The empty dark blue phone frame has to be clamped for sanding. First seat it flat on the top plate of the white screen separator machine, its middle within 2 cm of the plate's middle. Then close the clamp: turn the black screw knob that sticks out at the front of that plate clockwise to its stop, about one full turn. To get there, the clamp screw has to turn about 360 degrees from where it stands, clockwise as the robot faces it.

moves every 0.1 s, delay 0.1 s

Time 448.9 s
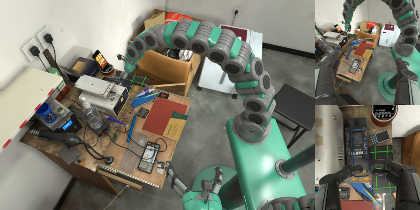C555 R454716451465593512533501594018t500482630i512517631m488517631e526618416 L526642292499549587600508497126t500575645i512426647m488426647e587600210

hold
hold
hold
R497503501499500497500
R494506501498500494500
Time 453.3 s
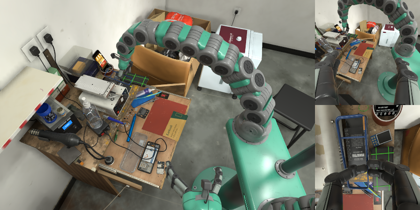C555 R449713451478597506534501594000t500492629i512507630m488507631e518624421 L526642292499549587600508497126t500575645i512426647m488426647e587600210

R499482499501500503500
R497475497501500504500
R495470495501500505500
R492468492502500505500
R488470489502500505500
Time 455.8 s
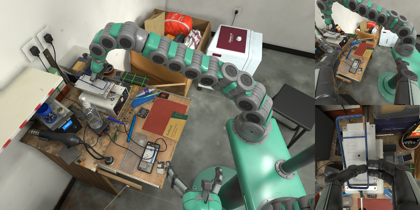C555 R420693426470595506533504594000t500492629i512507630m488507631e502636412 L526642292499549587600508497126t500575645i512426647m488426647e587600210

R497513502499500497500
R499512501499500497500
R498509500500500498500
R500507501e497499495
R500504499t500510493i500490494m500490494e501490496
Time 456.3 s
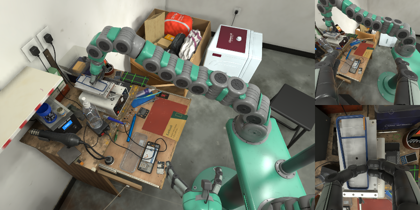C555 R419699427475597503533505594000t500492629i512507631m488507630e496647411 L526642292499549587600508497126t500575645i512426647m488426647e587600210

R500503500t500504498i500497498m500497499e503489496
Rt500499500i500501500m500501500e502491496
Rt500499500i500502500
Rt500498499i500503500m500503500
Rt500497500i500504500m500503500
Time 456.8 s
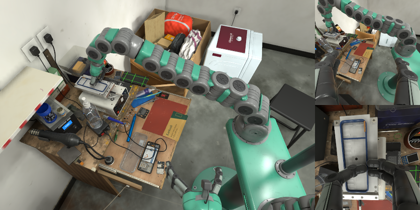C555 R419700427475597504533505594000t500491630i512507631m488507630e496643409 L526642292499549587600508497126t500575645i512426647m488426647e587600210

Rt500494500i500506500m500506500
R500500500t500494500i500506500m500508501
Ri500505500m500506501
hold
Rm500503501 L498502503500499499500t500494500i500506500m500506500
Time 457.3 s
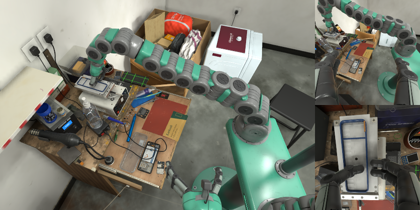C555 R419700427475597504533505594013t500484629i512514631m488514630e496643409 L526642292499549587600508497126t500575645i512426647m488426647e587600210

R500499500 L496504508500497498500t500489500i500511500m500511500
L492509516501493496500t500488500i500512500m500512500
R500499500m500501500 L487515526501488494500t500490500i500511500m500511500
R501497500m500499500 L484518534501485492500t500493500i500511500m500511500
R501494500e499499497 L483520538502484492500t500494500i500511500m500511500
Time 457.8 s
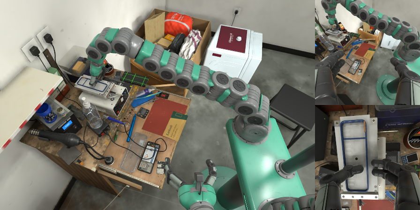C555 R419700427475597504533505594016t500483629i512516631m488516631e496643409 L523646299493548587600502507106t500562646i512439647m488439647e585601214

R503488501500500501500t500499500i500501500m500500499e505488499 L482521538502483492500t500495500i500511500m500511500
R506482501501499503500m500501500e515470501 L483521540502482492500t500494500i500511500m500511500
R509479503501498504500t500494500i500506500m500506500e523459502 L485518535502484493500t500493500i500511500m500511500
R511483503502498506500t500489501i500511500m500511500e527460499 L490514527502488495500t500492500i500511500m500511500
R512485504502498506500t500485501i500515500m500515500e528463498 L491511521502490496500t500491500i500512500m500512500
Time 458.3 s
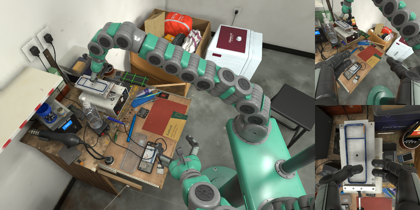C555 R421693428472596504531505595018t500482629i512517631m488517631e501632409 L513657319477548585593486534081t500553646i512456647m488456647e578602226

R513487505502498506500e527469497 L492510519501491497500t500491500i500511500m500511500
R513487504502498507500t500501500i500499500m500499500e527473495 L492510520501491497500t500491500i500505500m500505500
R516486506503497509500t500499501i500501500m500501500e531471492 L491511524502490496500t500491500i500504500m500504500
R518485508504497511500t500497501i500503501m500503501 L489513527502488496500t500489500
R521487508504497511500 L488515530503487496500t500496499i500506499m500506499
